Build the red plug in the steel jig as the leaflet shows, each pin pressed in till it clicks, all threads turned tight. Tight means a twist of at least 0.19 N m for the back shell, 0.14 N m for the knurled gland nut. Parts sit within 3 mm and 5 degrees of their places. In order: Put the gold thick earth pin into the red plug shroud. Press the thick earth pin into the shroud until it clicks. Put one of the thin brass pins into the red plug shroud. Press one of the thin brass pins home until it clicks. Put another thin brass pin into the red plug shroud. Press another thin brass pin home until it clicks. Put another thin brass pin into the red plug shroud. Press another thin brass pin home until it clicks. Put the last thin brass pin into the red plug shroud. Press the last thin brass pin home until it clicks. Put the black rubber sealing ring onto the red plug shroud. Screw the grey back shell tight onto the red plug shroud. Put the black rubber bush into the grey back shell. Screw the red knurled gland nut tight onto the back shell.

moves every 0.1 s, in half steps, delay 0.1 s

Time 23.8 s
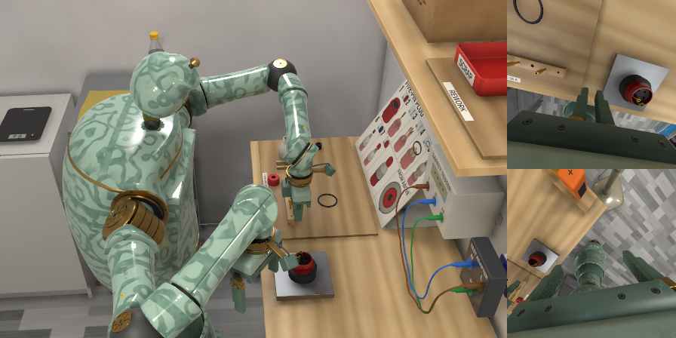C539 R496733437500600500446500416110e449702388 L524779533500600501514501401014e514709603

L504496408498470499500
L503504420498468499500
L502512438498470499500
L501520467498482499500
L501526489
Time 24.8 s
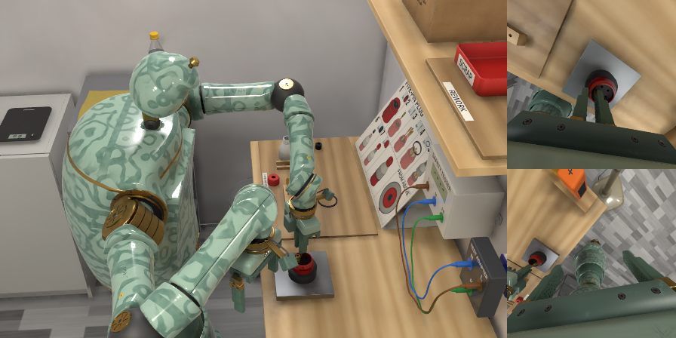C539 R495733437500600500446500416110e449702388 L524786515501600499539499408013e517711584

hold
hold
hold
L499504502
L499486506504502502500
L498474526502514501500
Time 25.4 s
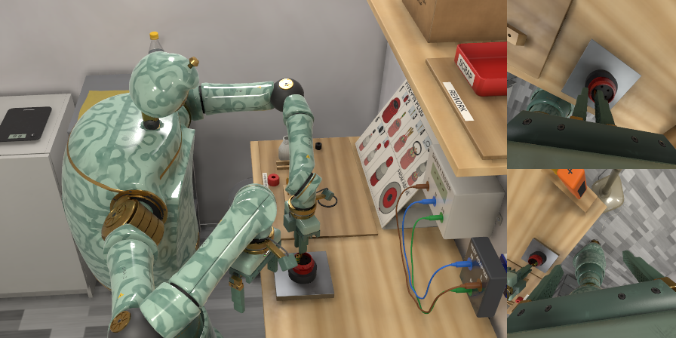C539 R496733437500600500446500416110e449703388 L524786515500600499539499408014e517710584

L497472550500526500500
L494482573500530500500
L496490588500530500504e487506588
L496494592502530501500e481510594
L495496594502532501500
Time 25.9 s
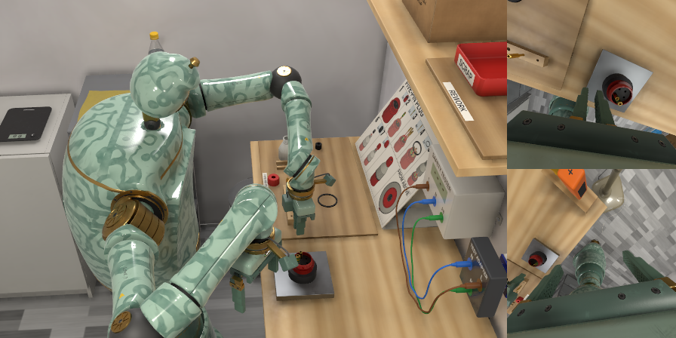C539 R496733437500600501446500416110e449702388 L524781532500600499516499401018e514710604

L494498596500532500500
L494500596500530500500
L495502594502530501500
L496506590502532501500
L497512580500532500500
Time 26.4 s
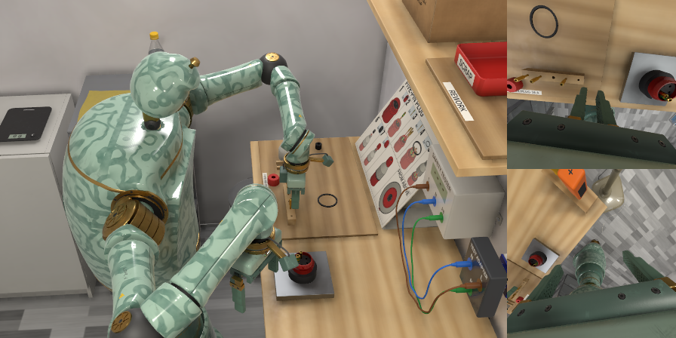C539 R496733437500600501446500416110e449702388 L522781557500600500487500401018e503713628

L497518563500528500500
L498520535502516501500
L499518511503506499500
L498512499
L498506499
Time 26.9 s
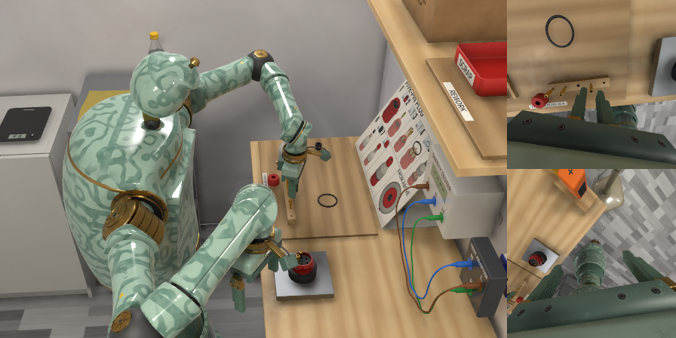C539 R496733437500600500446500416110e449702388 L522785568500600500470500405018e498717635

hold
hold
hold
L501488476500486500496
L502478452500474500500
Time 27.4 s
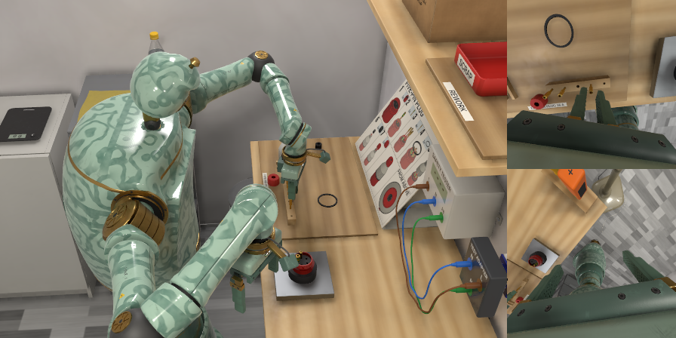C539 R496733437500600500446500416110e449702388 L522785566500600500474500403014e500716633

L503476428500470500500
L504482412500468500500
L504486408500468500500
L503488407500470500500
L503490407498470499500
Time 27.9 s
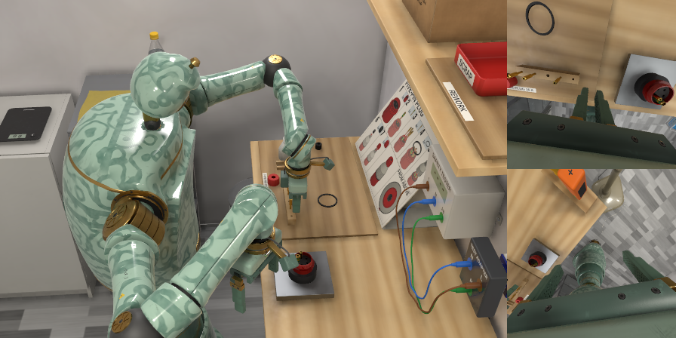C539 R496733437500600500446500416110e449702388 L523780544500600501503501400014e511710613

L503492407498470499500
L503492407500470500500
L504496410499470502500
L504504421498470499500e509504426
L502512438498472499500e505510442
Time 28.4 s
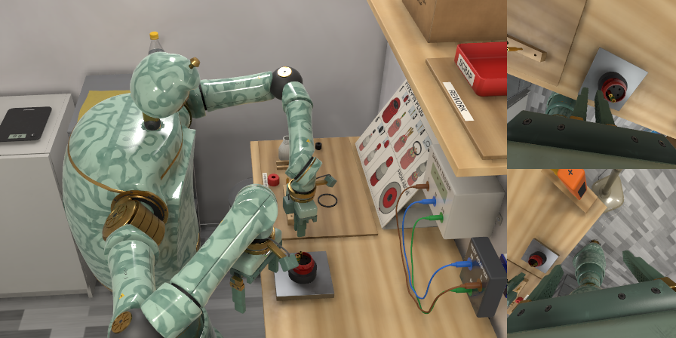C539 R496733437500600500446500416110e449702388 L524779519500600501531501405014e516707589

L500520464498482499500e503516468
L501526489
L502526501
L499524502
L497522501
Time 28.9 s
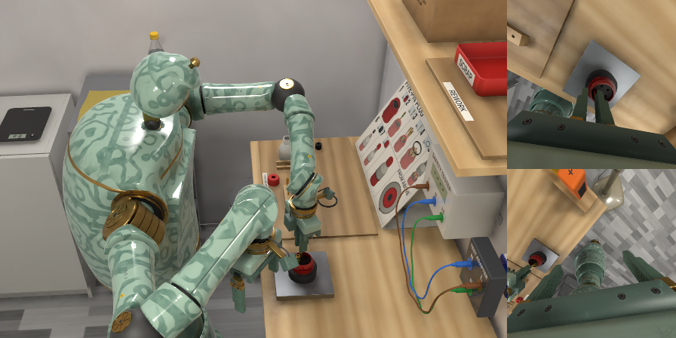C539 R496733437500600500446500416110e449702388 L525786515500600500539500408014e517712584

L499522502
hold
L499524502
hold
hold
L499504502
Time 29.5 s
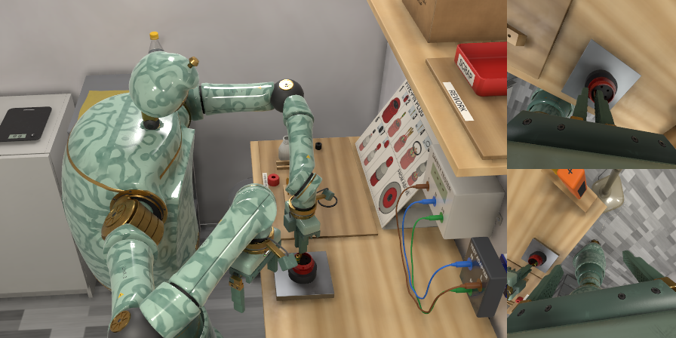C539 R495733437500600500446500416110e449702388 L525786515501600499539499408013e517712584

L499486506504502502500
L498474526502512501500
L495472549500524500500
L494482573500530500500
L496490588500532500504
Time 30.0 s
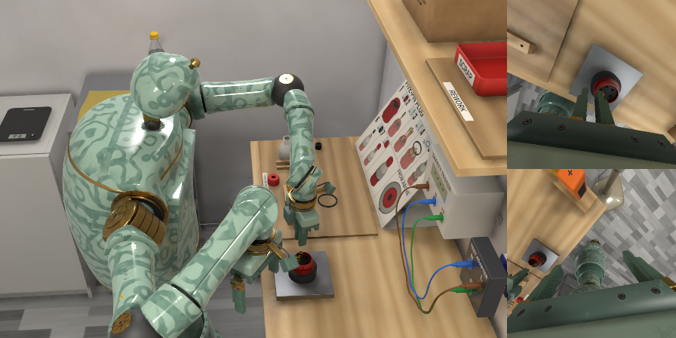C539 R495733437500600501446500416110e449702388 L524781522500600500527500404014e516709594

L495494594500532500500
L494498596500532500500
L494498596502530501500
L495500594502530501500
L496502595502532501500
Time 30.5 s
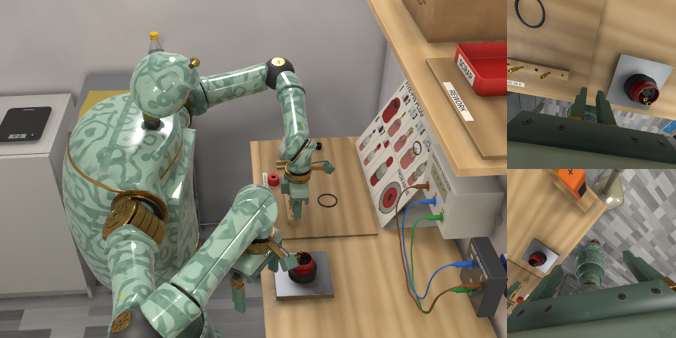C539 R495733437500600501446500416110e449702388 L523780547500600499499499400018e508711619

L496506592502532501500
L495512580500530500500
L495516563500528500500
L498518535502518501500
L501518512
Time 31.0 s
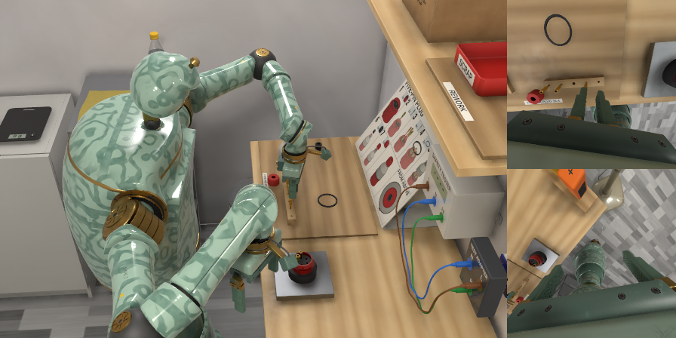C539 R495733437500600501446500416110e449702388 L522783568500600499472499404018e498715635

L500514500
L498506499501500498500
hold
L500500500
hold
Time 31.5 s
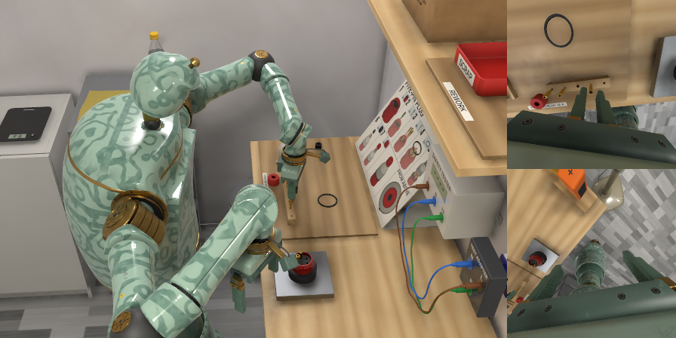C539 R495733437500600500446500416110e449702388 L522786568500600500470500405018e498716635

hold
L500488478500486500496
L500476451500474500500
L503476428500470500500
L503482414500470500500
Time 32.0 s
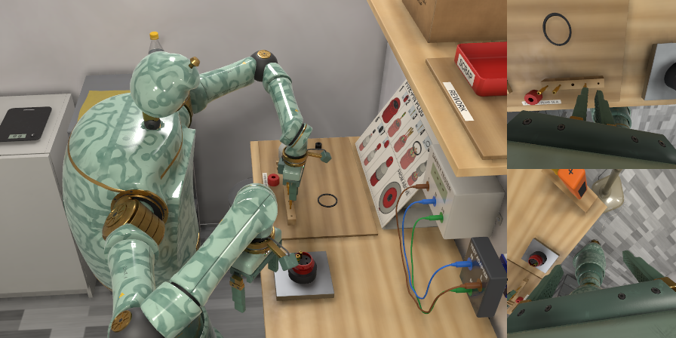C539 R496733437500600500446500416110e449702388 L522783561500600500482500402014e504713627

L504488408500468500500e546488415
L503490407500468500500
L503490407498470499500
L503490407498470499500
L504492405500470500500
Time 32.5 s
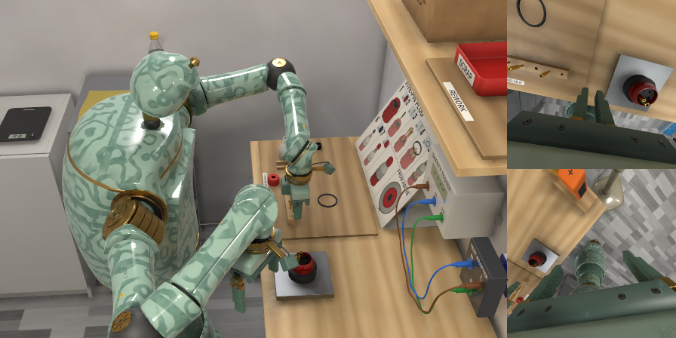C539 R496733437500600500446500416110e449702388 L523780536500600501512501401014e514709603

L504496408500470500500
L503504420498470499500
L502512438498472499500
L502520465498482499500
L501526489
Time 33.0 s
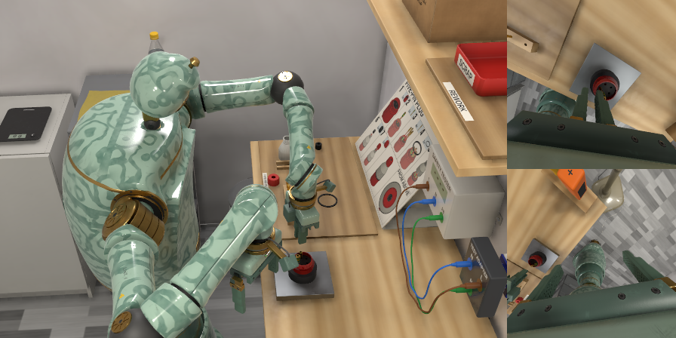C539 R496733437500600500446500416110e449702388 L524781515500600501538501407014e517708584

L499526502
L499524502
L499522502
L499520502
L499522502
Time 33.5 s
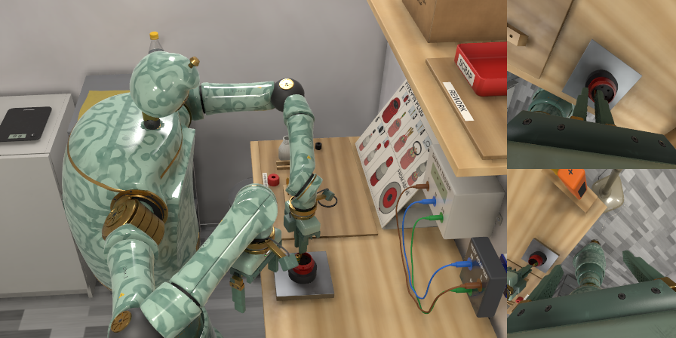C539 R495733437500600500446500416110e449702388 L524786515501600500539500408014e517711584

hold
hold
hold
L499504502
L499486506
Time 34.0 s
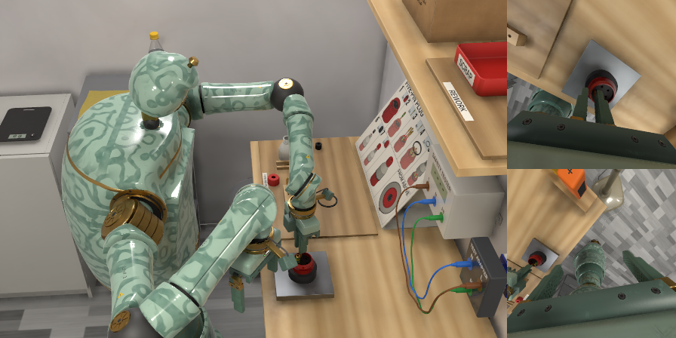C539 R495733437500600500446500416110e449702388 L524786515500600499539499408014e517711584

L499474524502512501500
L497470550500526500500e497494555
L494482573500532500500
L496490588500530500504
L497494593500530500500
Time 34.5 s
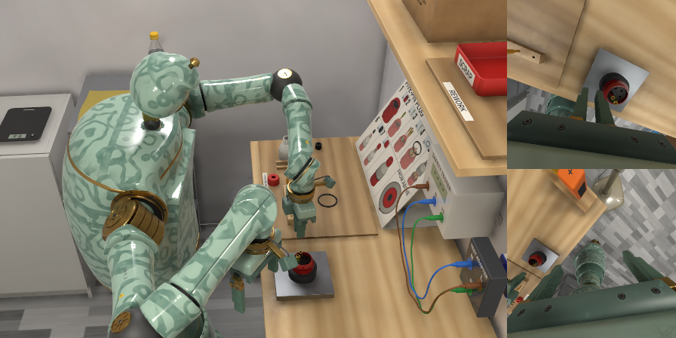C539 R496733437500600501446500416110e449702388 L524781529500600500519500402015e515709599

L496496595502532501500
L494500596502532501500
L495500594500530500500
L496502597500530500500
L496504592502532501500
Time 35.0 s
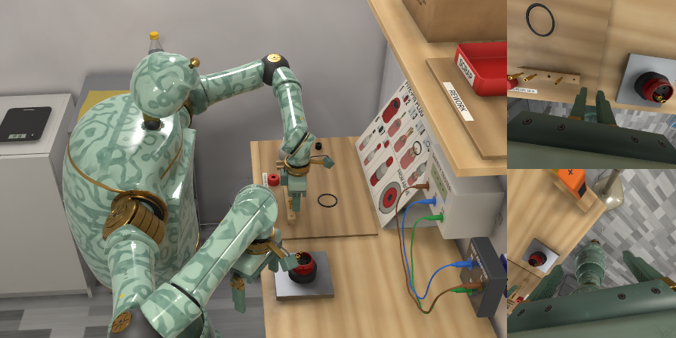C539 R496733437500600501446500416110e449702388 L523780555500600499490499400018e506712624

L496512579502532501500
L496518561502528501500
L498520535502518501500
L501518512
L499512502
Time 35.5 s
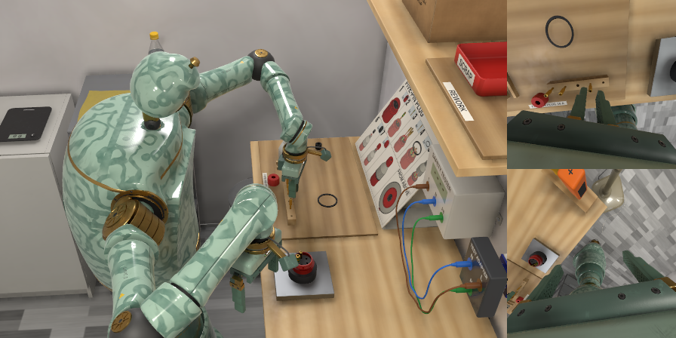C539 R496733437500600500446500416110e449702388 L522785568500600500470500405018e499716635

L498506499
hold
hold
hold
L501488476500488500496
L502478452500474500500
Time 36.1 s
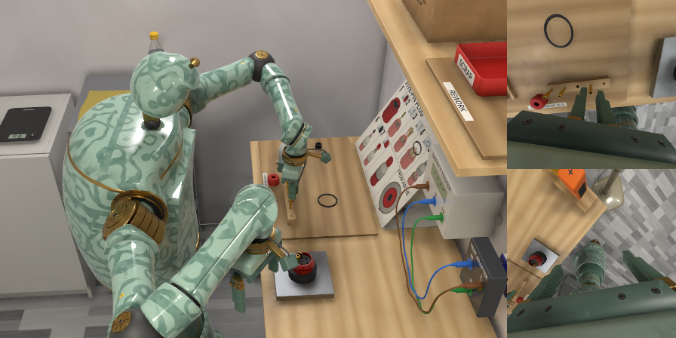C539 R496733437500600500446500416110e449702388 L522786567499600500472500404015e500716633

L503476428500468500500
L502482413500468500500
L503486407500470500500
L503488407500470500500
L503490407498470499500e532490415
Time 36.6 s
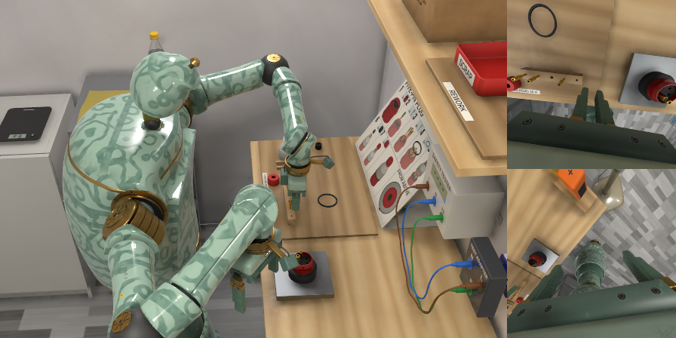C539 R496733437500600500446500416110e449702388 L523780546499600501500501400014e511710612

L503492407498470499500e527496413
L503494407500470500500
L504496410500470500500
L503502420498468499500
L502512438498470499500
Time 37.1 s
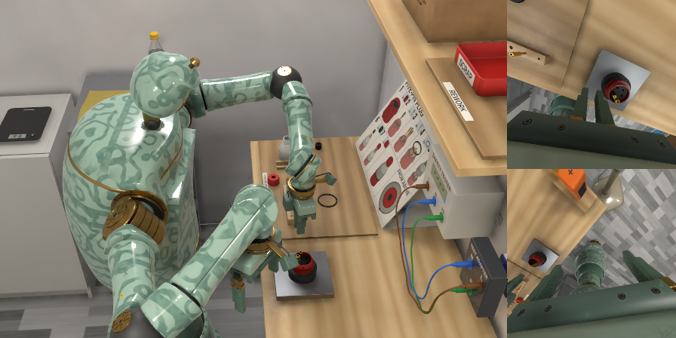C539 R496733437500600500446500416110e449702388 L524779521499600501528501404014e516707589

L501520467498482499500
L501526489
L502526501
L499524502
L497522501
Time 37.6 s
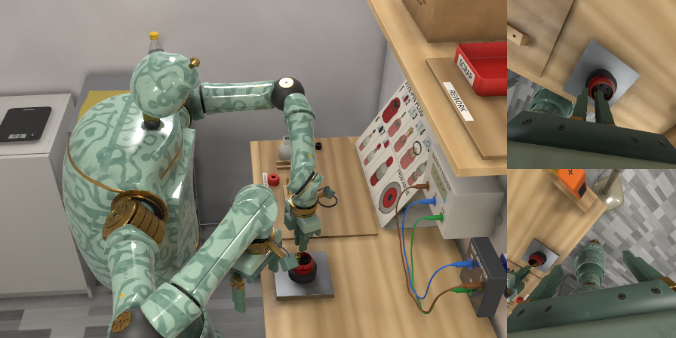C539 R496733437500600500446500416110e449702388 L525785515500600500539500408014e517711584

L499520502
L499522502
hold
hold
hold
L499504502
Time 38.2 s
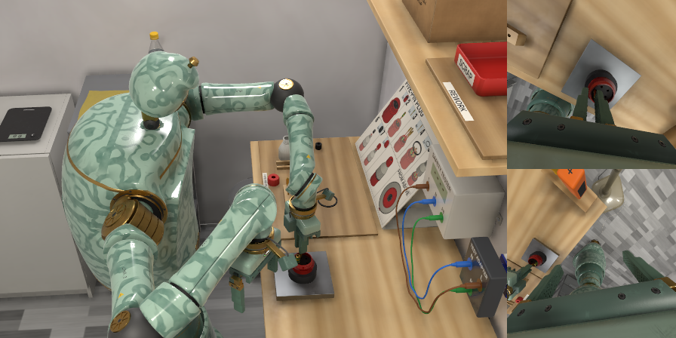C539 R495733437500600500446500416110e449702388 L525786515500600499539499408013e517712584

L499486506504502502500
L498474526503514499500
L495472549501526498500
L494482573500530500500
L496490588500530500504
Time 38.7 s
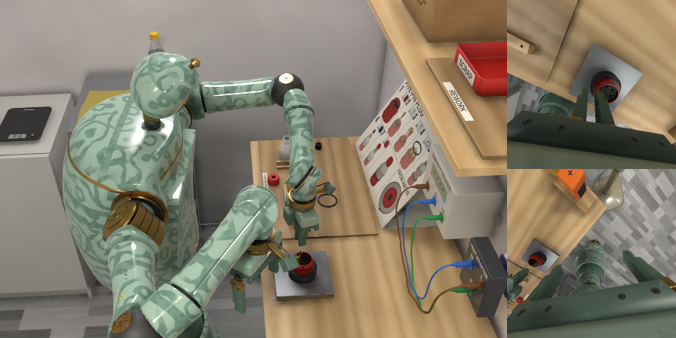C539 R495733437500600501446500416110e449702388 L524781522500600500527500404014e516709594

L496494592500530500500
L495496594502532501500e475514593
L494498596502532501500
L494500596500532500500
L495502594500530500500
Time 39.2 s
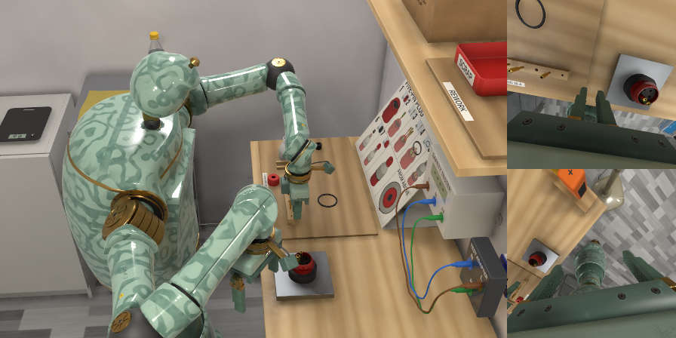C539 R496733437500600501446500416110e449702388 L523780547500600500498500400018e508712619

L496504592502530501500
L495512580502530501500
L496518561502528501500
L498520535502518501500
L501518512
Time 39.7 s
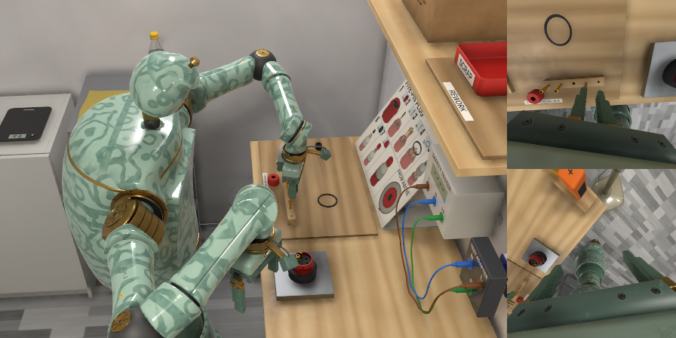C539 R495733437500600501446500416110e449702388 L522783567500600500472500404018e498716635

L500512500
L498506499500500500500
hold
L500500500
hold
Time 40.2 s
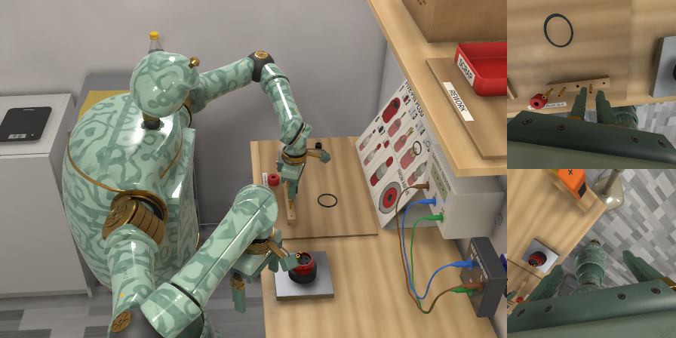C539 R496733437500600500446500416110e449702388 L522786568500600500470500404018e498717635

hold
L500488478500486500496
L500478451500474500500
L503476428500470500500
L503482414500470500500
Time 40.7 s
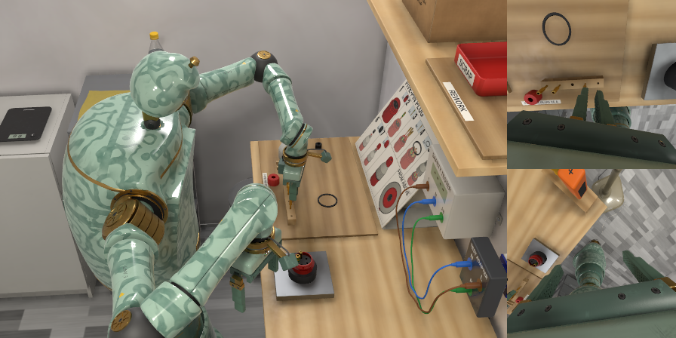C539 R496733437500600500446500416110e449702388 L522783561500600500483500402014e504714627

L504486408500470500500
L503488407500470500500
L504490405500468500500
L503492407500468500500
L504492408498470499500
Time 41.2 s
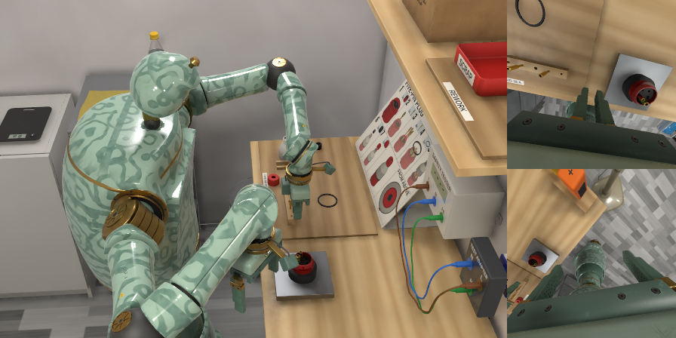C539 R496733437500600500446500416110e449702388 L523780536499600501512501401014e514708602

L504494410498470499500
L504504421498470499500e510502424
L502512438498472499500e506510440
L501522467498482499500e503514468
L500526491e502518487
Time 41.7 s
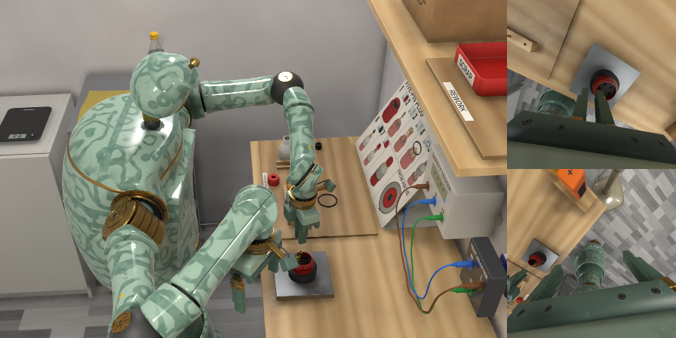C539 R496733437500600500446500416110e449702388 L524781515499600500538501407014e517708584

L500526500e502520496
L499524502e502518501
L499522502e501514503
L499520502e501516498
L499522502
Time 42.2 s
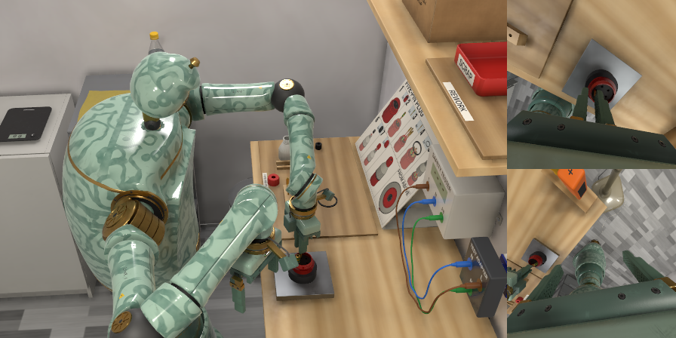C539 R495733437500600500446500416110e449702388 L524786515500600499539499408014e517712584

hold
hold
hold
L499504502
L499486506504502502500
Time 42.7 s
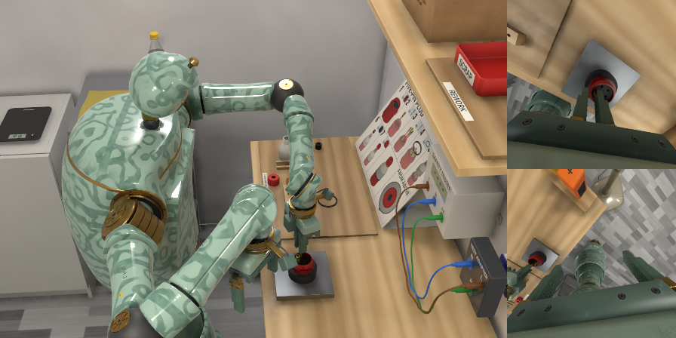C539 R495733437500600500446500416110e449703388 L524786515500600499539499408014e517712584

L499474524502514501500
L497472550501524498500
L494482573500530500500
L496490588500532500504
L497494593500532500500
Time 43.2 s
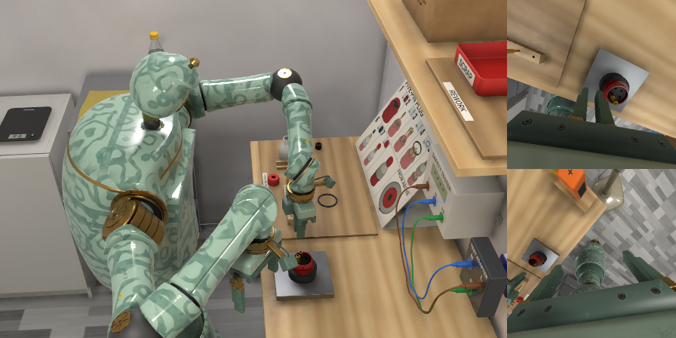C539 R496733437500600501446500416110e449702388 L524781529500600499519499402018e515709599

L496496597502530501500
L494498596502530501500
L495500594502532501500
L496502595500532500500
L496506595500532500500
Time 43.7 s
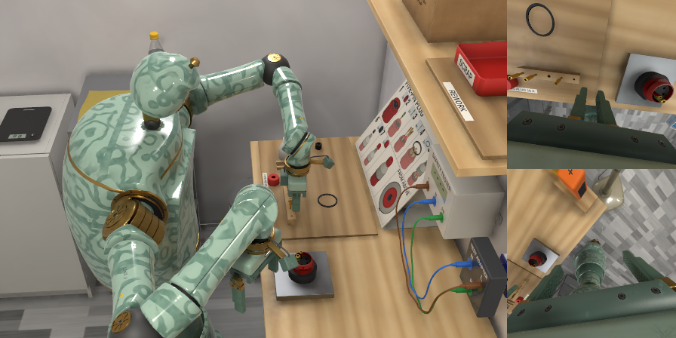C539 R496733437500600501446500416110e449702388 L523780554500600499490499401018e506711624

L495512580502530501500
L496516561502528501500
L499520533502518501500
L499518511
L499512502
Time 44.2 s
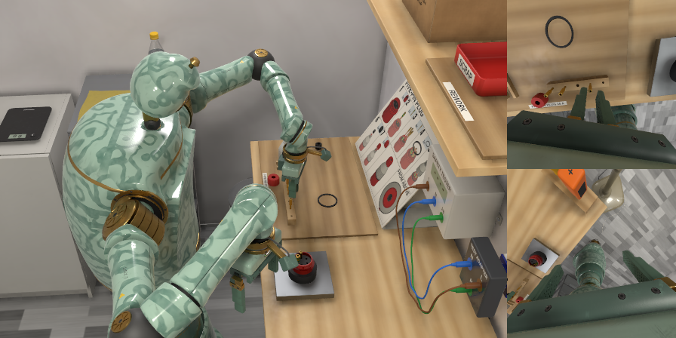C539 R496733437500600500446500416110e449702388 L522785568499600500470500404018e499716635

L500506500
hold
hold
hold
L499488475500488500496
L500478451500474500500
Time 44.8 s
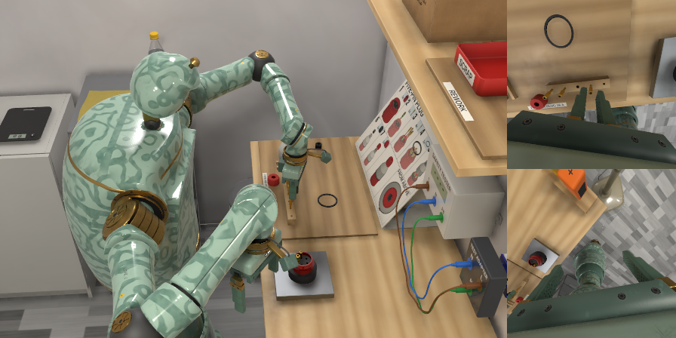C539 R496733437500600500446500416110e449702388 L522786568499600500472500404018e500715633

L503478428501470498500
L503482414500468500500e545486429
L503486407500468500500
L503488407500470500500
L503488407498470499500
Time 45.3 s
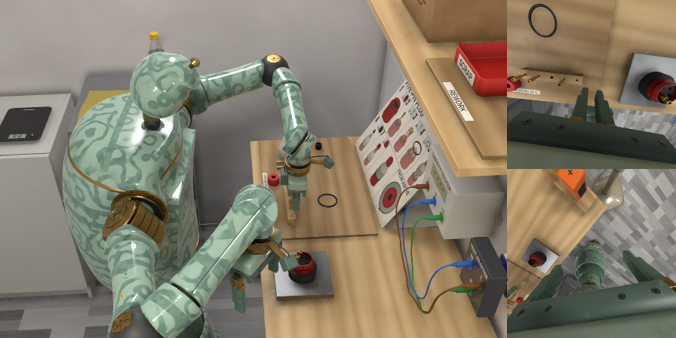C539 R496733437500600500446500416110e449702388 L523781546500600501500501400014e511710613

L503490407498470499500
L503494407498470499500
L504496410498470499500
L503504420500468500500
L502512438500470500500
